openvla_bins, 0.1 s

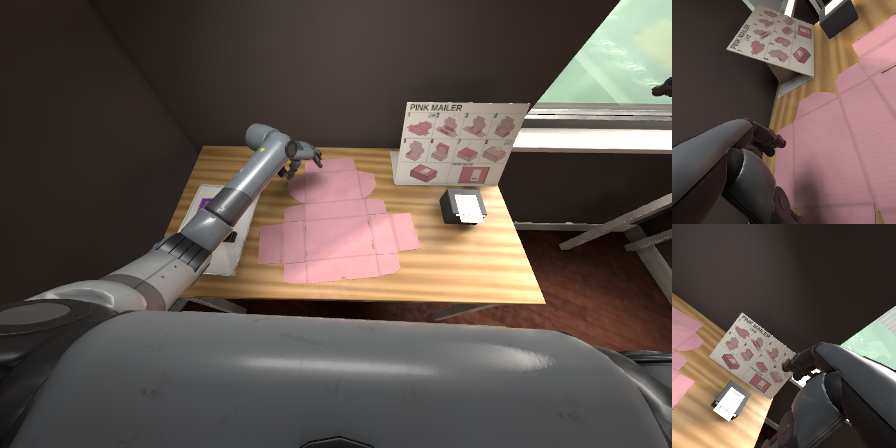R 473 -142 286, 0 48 88, 4 -88 48, 96, tips 17 -13 122, 29 106 123, 6 107 125, -18 107 121. L -112 -194 793, -10 33 94, -84 48 -25, 96, tips 17 13 122, 29 -106 123, 6 -107 125, -18 -107 121. Base. Head 3 61. Camera 1540, 0 -48 -88

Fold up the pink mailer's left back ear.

128 128 128 128 128 128 255 128 128 128 128 128 128 128 128 128 128 128 128 118 139 126 119 136 136 255 128 128 128 128 128 128 128 128 128 128 128 128 128 128 128 128 128
